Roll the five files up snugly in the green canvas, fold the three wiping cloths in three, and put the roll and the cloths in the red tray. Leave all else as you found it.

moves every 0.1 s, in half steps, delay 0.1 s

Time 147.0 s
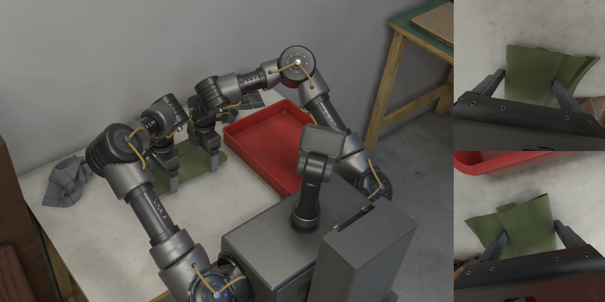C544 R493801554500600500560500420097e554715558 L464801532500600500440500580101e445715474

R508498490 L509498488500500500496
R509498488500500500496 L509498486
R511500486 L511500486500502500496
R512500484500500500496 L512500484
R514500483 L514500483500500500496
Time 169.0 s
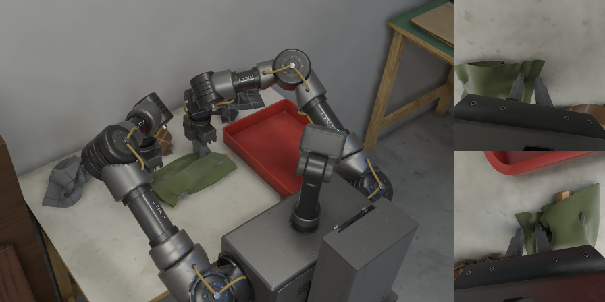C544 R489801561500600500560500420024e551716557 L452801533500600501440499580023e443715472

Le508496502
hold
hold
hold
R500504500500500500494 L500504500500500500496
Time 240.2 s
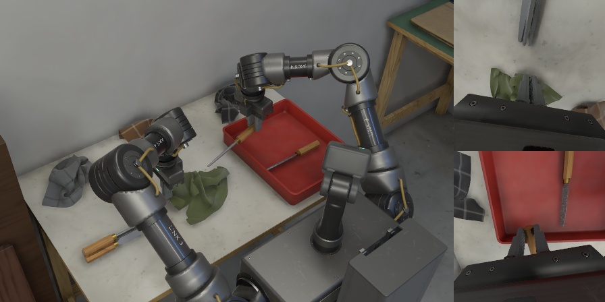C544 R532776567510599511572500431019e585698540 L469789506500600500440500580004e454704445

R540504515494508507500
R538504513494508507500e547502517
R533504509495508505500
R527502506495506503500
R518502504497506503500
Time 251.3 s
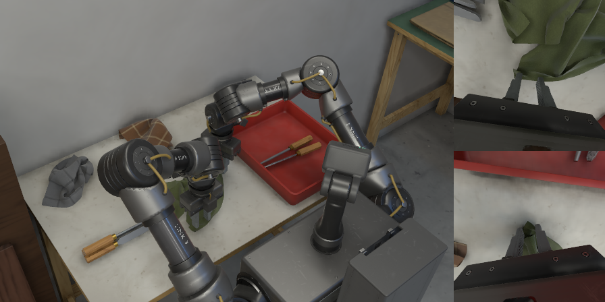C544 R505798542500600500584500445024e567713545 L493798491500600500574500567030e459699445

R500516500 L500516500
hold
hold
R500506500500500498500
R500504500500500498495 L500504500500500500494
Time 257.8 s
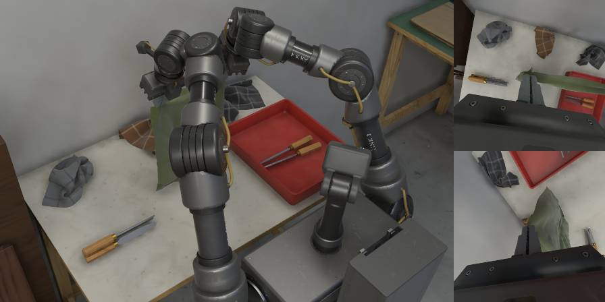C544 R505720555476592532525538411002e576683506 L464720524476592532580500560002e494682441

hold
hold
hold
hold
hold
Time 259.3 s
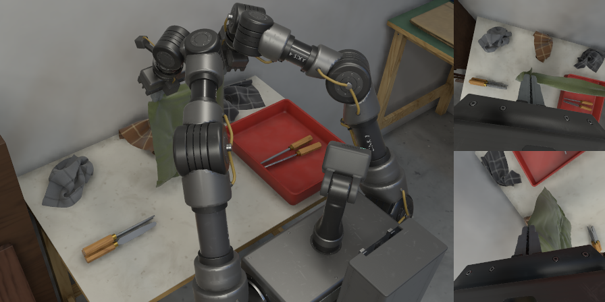C544 R504718556475591533524539411002e575683505 L463718525475591534580500560002e495682442

hold
hold
hold
hold
hold
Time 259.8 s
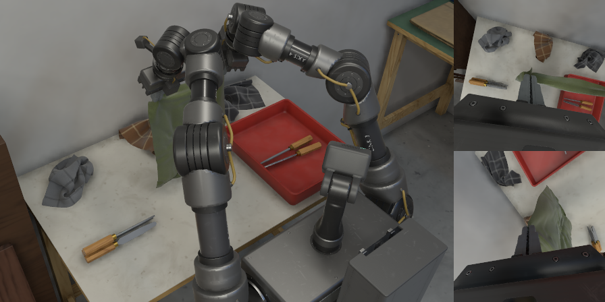C544 R504718556475591533524539411002e575683505 L463718525475591534580500560002e495682442

hold
hold
hold
hold
hold
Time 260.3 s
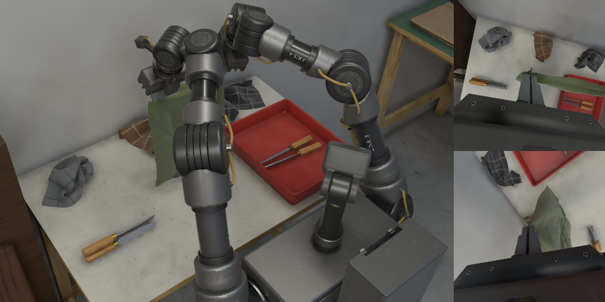C544 R504718556475591533524539411002e575683505 L463718525475591534580500560002e495682442

hold
hold
hold
hold
hold
R497500505503500503500 L495500505503500503500
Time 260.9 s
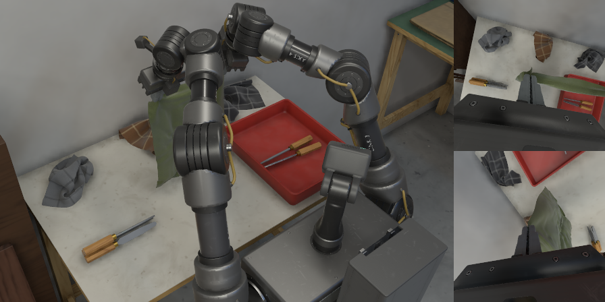C544 R504718556475591533524539411002e575683505 L463718525475591534580500560002e495682442

R489500512505500505500 L489500512505500505500
R481502520509500506500 L483500521509502506500
R475502527511500507500 L477502528511502507500e474510508
R471504528510500508500 L471504528511500507500e471512512
R469506528508502508500 L467506527508500508500
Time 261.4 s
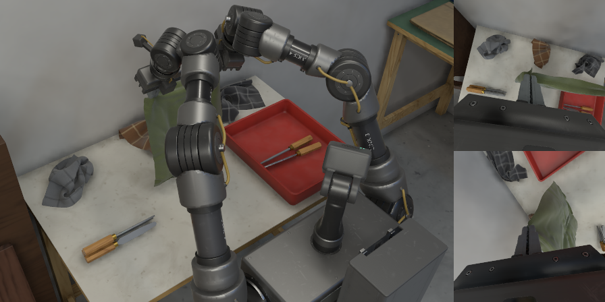C544 R500718560471587539522546414002e575684508 L459718530471587540580499560002e491683442

R471510528507500506500 L470510526507500506500
R472514524505500503500 L472514524505500503500
R473522519503500503500 L473520519503500503500
R478528514 L480526514
R493532505 L493532505
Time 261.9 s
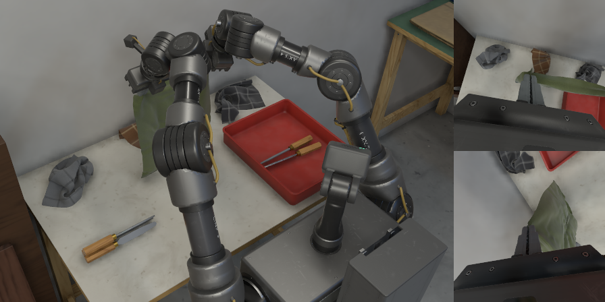C544 R493722566468584543520551416002e571687512 L452722535468584543580500560002e486686445

R505534495498500498500 L503536495498500498500
R512536484495500497500 L512538484495500497500
R515538479493500494500 L515540479493500494500
R518542475493500494500e522496513 L518542475491500494500
R520542474491500494500e522496513 L518542473491500494500
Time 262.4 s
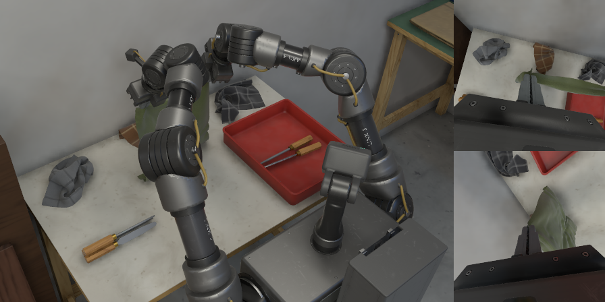C544 R494732564470586540521547414002e574688517 L454732533470586541580500560002e480687443

R521544472491500494500e521498515 L523542472491500494500
R523544470491500494500 L523544470493500494500
R523546468491500494500 L523546470493500494500
R523544468491500494500 L523544468491500494500
R526544467493500494500 L524544466491500494500
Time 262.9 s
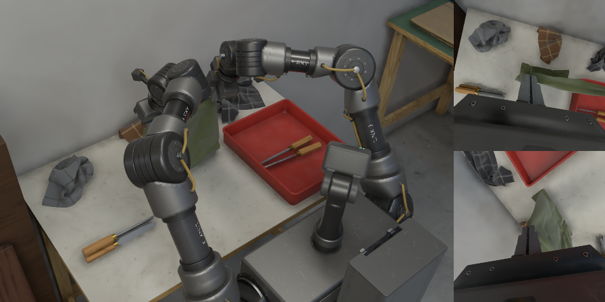C544 R500743556474590534523540411002e580687521 L459743526474590535580500560002e474687439

R526542465493500494500 L526544465491500494500
R527542463491500494500 L527544463494500492500
R527544461491500494500 L529542463494500492500
R530546459491500494500 L529544461491500494500
R529544461491500494500 L532544460491500494500
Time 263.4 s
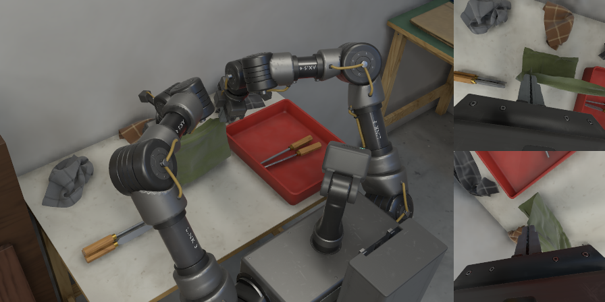C544 R506754547479593528525533409002e584688527 L466754517479593529580499560002e467689435

R531544462491500494500e513504515 L532544460491500494500
R530544459491500494500 L530544459491500494500
R530544458491500494500 L530546459491500494500
R532546458491500494500 L532546458492500492500
R532548458490500492500 L532548460492500492500
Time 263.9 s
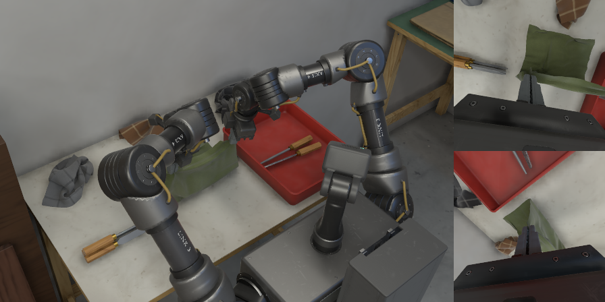C544 R514766537483596522526526407002e587690531 L474766506483596522580500560002e462691433

R530548458490498492500 L530548459489500493500
R530548458490500492500 L530550459489500493500
R532550460489500493500 L532550460490500492500
R532550460489500493500e496516518 L532550460490502492500
R530550459490500492500e495514515 L530548459490502492500
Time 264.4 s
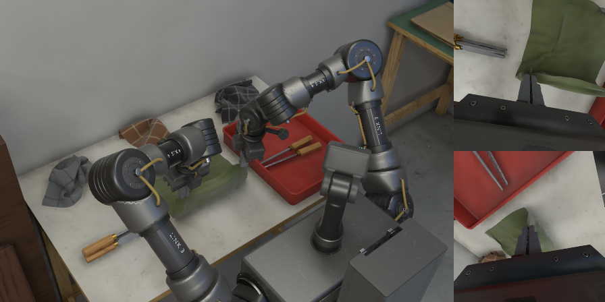C544 R522778526489599514528516405002e587694537 L482778496490598514580500560002e457695434

R530546459490500492500 L530548459490500492500
R530546459489500493500 L530546459490500492500
R532544458489500493500 L532544458491500494500
R532542458491500494500 L532542458491500494500
R530538456493500494500 L534538456493500494500e493512511
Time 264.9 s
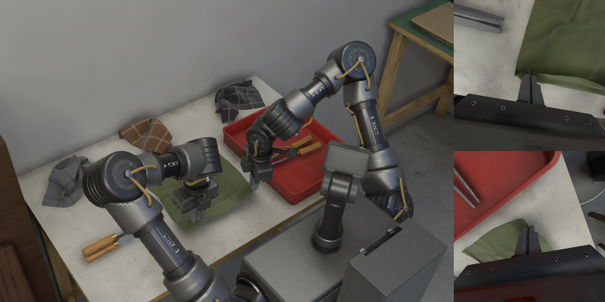C544 R530790516496600505528506404002e585699541 L489790486495600506580500560002e452700437

R532536456493500494500 L532536456493500494500e496510509
R532528458493500494500 L532530458495500495500e498506510
R529524463 L529524463495500497500e498506510
R521522470497500497500 L523522470e501506513
R516520475 L517522477e501506513
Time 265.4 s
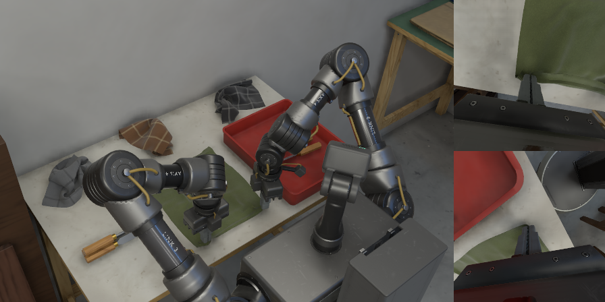C544 R537798506499600501528501404002e582702543 L497798476499600501580500560002e451702440

R509516486 L511516486
R506512493500498500514 L506512491498500498514
R503506497500500500505 L499506496498500498507
R502502498498500500508 L495504495500500500513
L491504494
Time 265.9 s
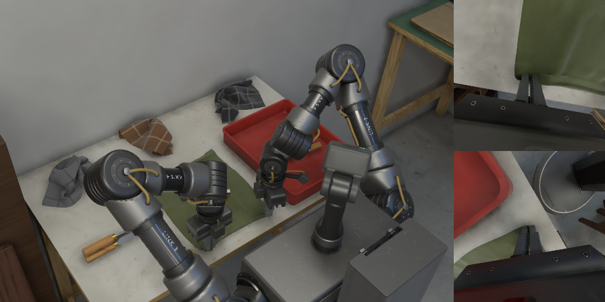C544 R539801503500600500528500404004e579703543 L499801473500600500580499560007e451704442

R500500500500500500511 L491504494500500500513
L489504493
R498500500500500500505 L489504493498500500508
L491504494
L491504494
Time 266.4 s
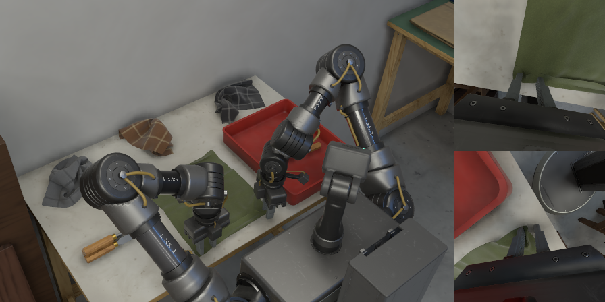C544 R539801503500600500529500404020e579703543 L497801471500600500580500560030e449704440

hold
hold
hold
hold
R500484502 L498490500500498500505
R502466502500500500505 L494472499500494500500
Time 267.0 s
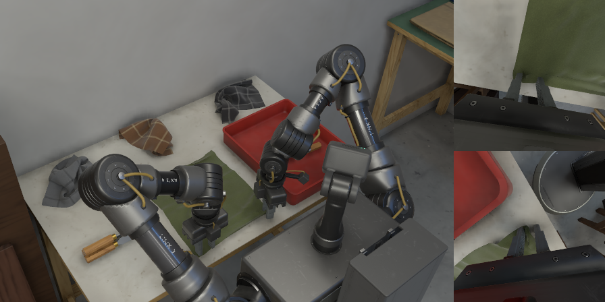C544 R539801503500600500529500404020e579703543 L496801471500600500580500560030e449704439

R506446510500498500500e548468488 L484452496500484500500
R514434520500494500511 L475442492500476500500
R519432535500490500500 L459446489500468500500
R524440550500486500508 L449458489500462500504e484488433
R530460566500486498500 L443470487500460500500
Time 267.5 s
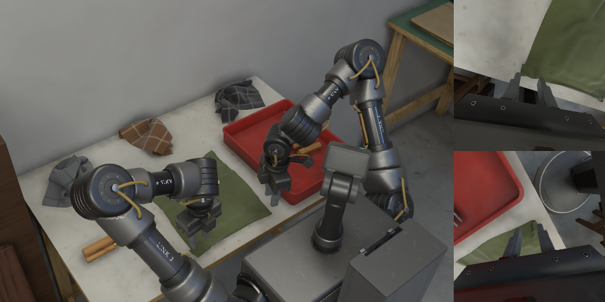C544 R541790506500600500531500405031e592697542 L492791470500600500572500570035e447700427

R535476573500486498506 L443476487500460500500
R539488574502486500500 L441484487500460500500
R542494577502488500506 L437490488500460502504
R545496576500490500500e562514516 L435492489500460502500
R545496576500492498506e559514511 L432494491500460500503
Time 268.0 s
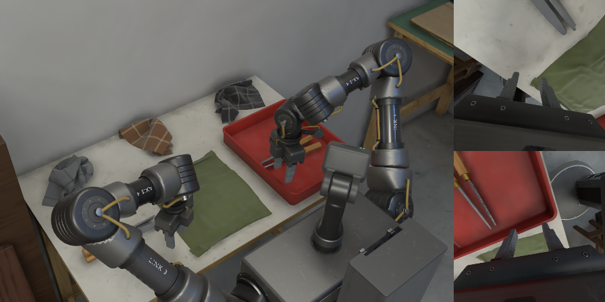C544 R551781525499600500544500410051e610699547 L476785466500600501540499592043e441701413

R545498576502492500500e555516510 L430496492500460500500
R542498577502492500504e551518509 L426498492500460500503e487512468
R542498577502492498500e548506498 L424498493500462502500e499498469
R545500576502494498504e543502491 L424498493500462502503e502498472
R545500576502494500500e540506497 L424496493500460502500e497504479
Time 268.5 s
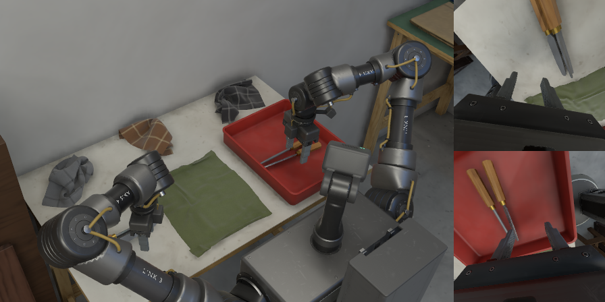C544 R562781544500600499550499414061e625703550 L458784464501600501506499600049e438704404

R542500577502492500500 L423498495500460500500e489512485
R539506581502492498500 L424498499500460502500
R538514578502492498504 L426500500500460502503
R533522571500492498500 L431504499500460502500
R529524562502492500500 L434510500500460500500
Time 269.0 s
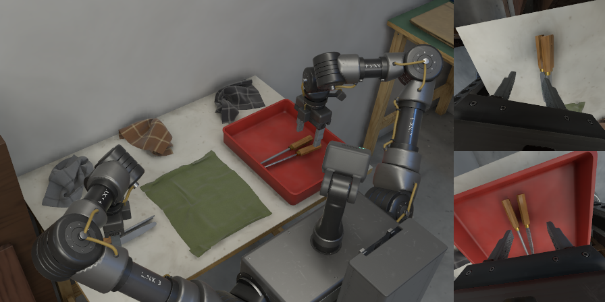C544 R572782563500600499556500417069e634707551 L439783463500600500471500596055e435707400

R522522548502494500500 L442518503500464500500
R514516536 L450524503500468502500
R508508520 L461524501500474502500
L471518502500482502504
L485510501500490500500
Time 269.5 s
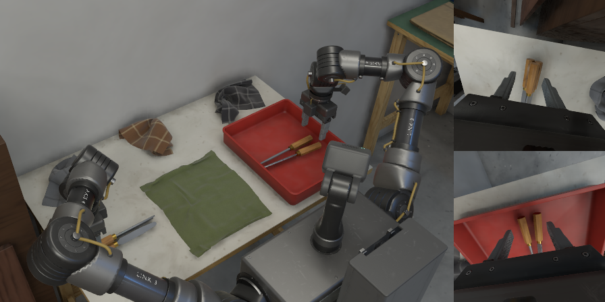C544 R577786575499600499560500420069e636711554 L425787463500600500443500582055e432711402

hold
L500500500502500500497
hold
R500500500 L500500500
hold
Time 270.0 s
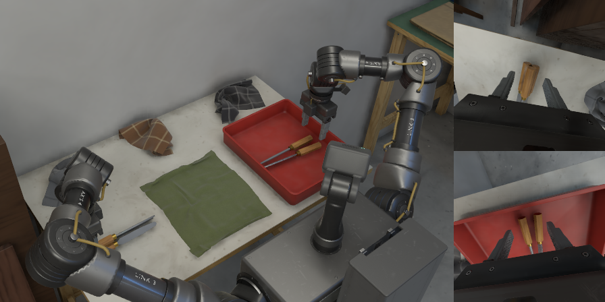C544 R577786575499600500559500420069e636711554 L423789463500600501440500580058e431713402

hold
hold
R503502495500502500492
R506504491500504500474
R511510486500508500500
R514516483500512500480e517504498
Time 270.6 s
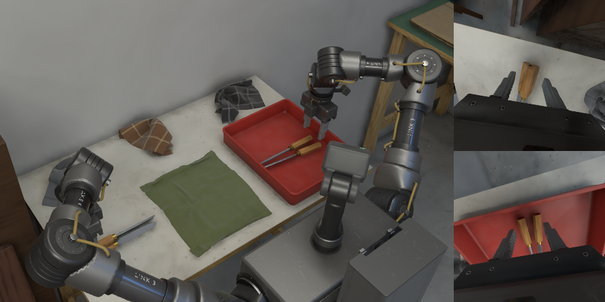C544 R578787574499600500558500419049e637712554 L423789464500600501440499580056e431713402

R514528483500512500500
R512536484500510500500
R508542490
R505538497
R502532498
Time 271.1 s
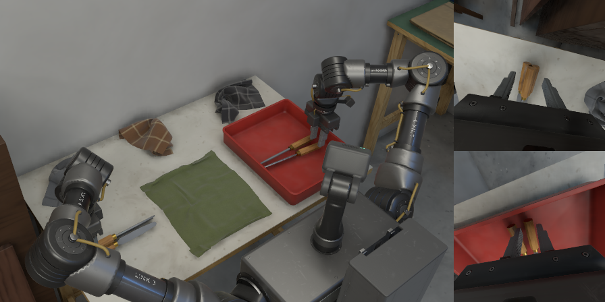C544 R581794570499600500551500414029e641715555 L423789464500600501440499580056e431713402

R500522500
R500512498
hold
R500500500
hold
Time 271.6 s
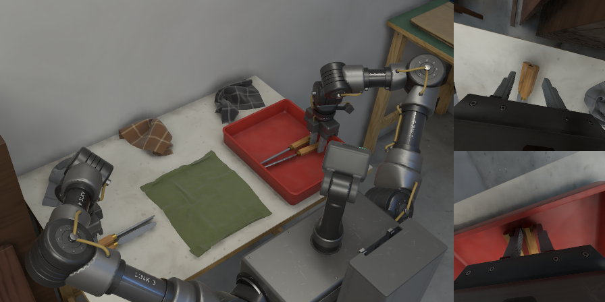C544 R581799570500600500551500414029e641718557 L423789464500600501440499580056e431713402

hold
R500500500500502500493
hold
hold
hold
R500500500500500500491
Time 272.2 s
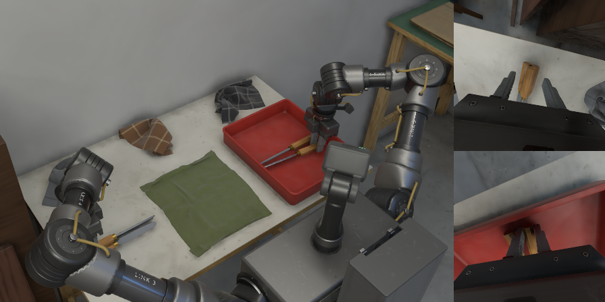C544 R581799570500600500551500414022e641718557 L423789464500600501440499580056e431713402

hold
hold
hold
R500500500500500500492
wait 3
R500498500503498503500
R500496500509496506500
R500494500514496509500
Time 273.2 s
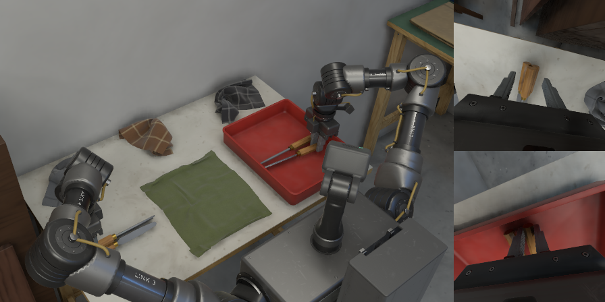C544 R581799570499600502551502414020e641718557 L423789464500600501440499580056e431713402

R500492500520496511500
R498492500522494513500
R498494500524494513500
R500496502524494513500
R500498502524494513500e531510489
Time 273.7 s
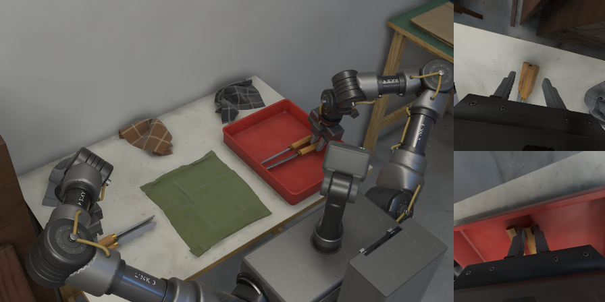C544 R581798570488597519554523419020e649720555 L423789464500600501440499580056e431713402

R500500502524494513500
R498498500524494513500
R500498500520496511500
R496500499517496508500e506478483
R498500502513496505500e496440462
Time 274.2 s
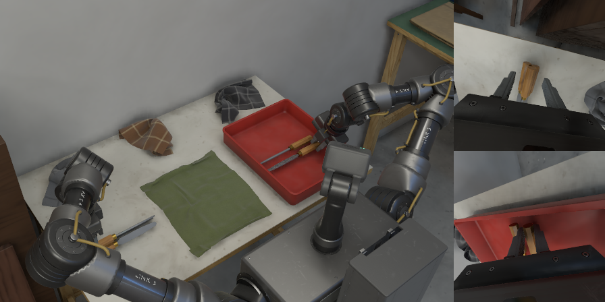C544 R581798571477590537554544428020e655723553 L423789464500600501440499580056e431713402

R500498502507498504500e496444462
hold
hold
R502500502502500500500
R500500502502500500500
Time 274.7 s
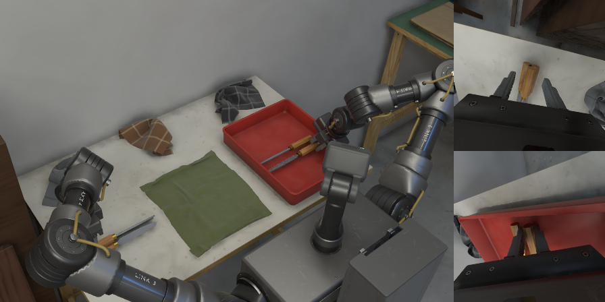C544 R581798571474588541554548431020e655715547 L423789464500600501440499580056e431713402

hold
hold
hold
R500498498500500500515
R500498498
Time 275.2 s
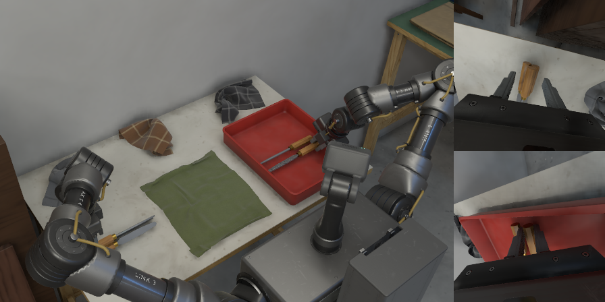C544 R580798571474587541554549431020e655715547 L423789464500600501440499580056e431713402

R500498500500500500506
hold
R502502498e503510505
Re503510505
R500498500
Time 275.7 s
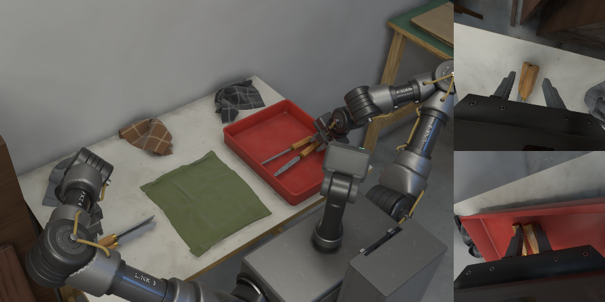C544 R581797571474587541554549431026e655715547 L423789464500600501440499580056e431713402

R503490497
R503484495498500500503e505486487
R502480492496500499500e507490489
R500478492493500496511e502498498
R495480495483500492500e490504508
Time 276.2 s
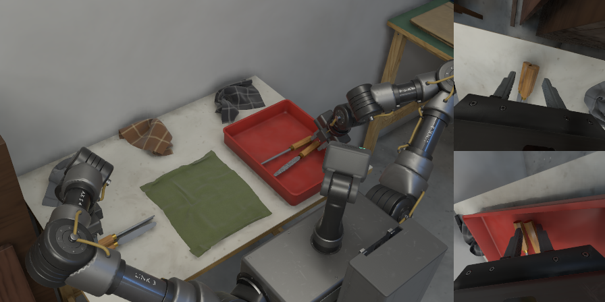C544 R581794570475588540554547430035e656714546 L423789463500600501440499580056e431713402

R488484497472500488509e474500517
R484490498469500485500e460498524
R484494498469502483510e452496524
R482498500469502481500
R479500501471500481510
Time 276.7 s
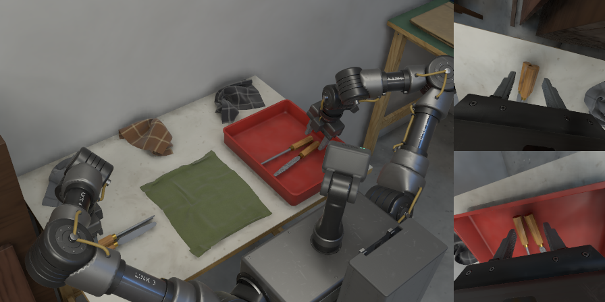C544 R578791569486597518558522421056e649714550 L423789464500600501440499580056e431713402

R475502503475498482500
R476506505479500485504
R478508505482500488500
R485506505488500491500
hold
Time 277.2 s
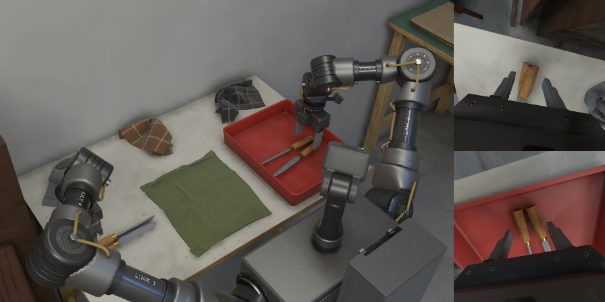C544 R572792570500600498559498420070e632711554 L423789464500600501440499580056e431713402

hold
hold
hold
R500502500
R501504496502500500500
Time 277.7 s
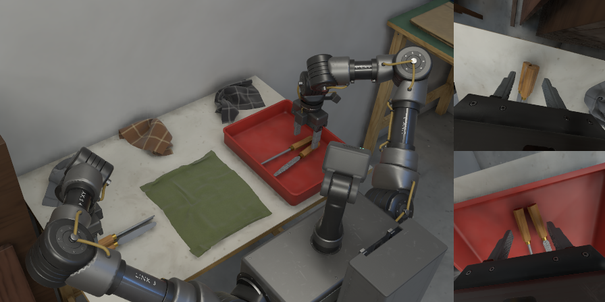C544 R572792570501600497559497420070e630710554 L423789464500600501440499580056e431713402

R501508494504498501500
R501516494505498503500
R501522494
R501526496502500500500
R502524500
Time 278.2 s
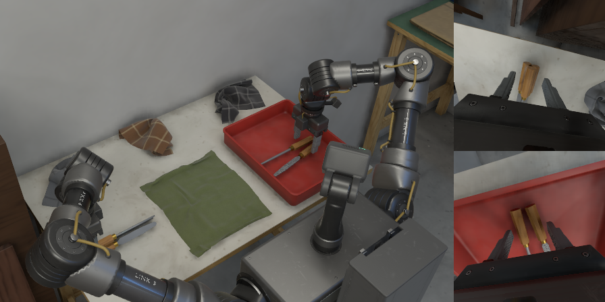C544 R572796569500600500560500420070e631712555 L423789464500600501440499580056e431713402

R500518500
R500512500
R500508500
hold
hold
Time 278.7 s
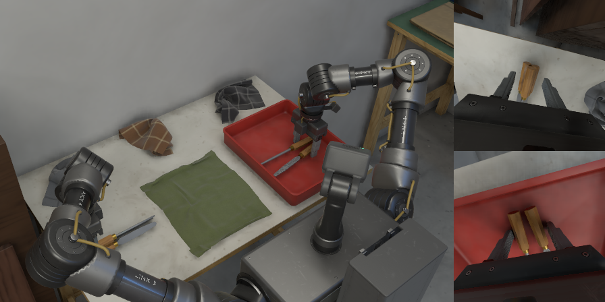C544 R572800569500600500560500420070e631714557 L423789464500600501440499580056e431713402

R500498500500500500492
hold
hold
hold
R500500498500500500492
hold
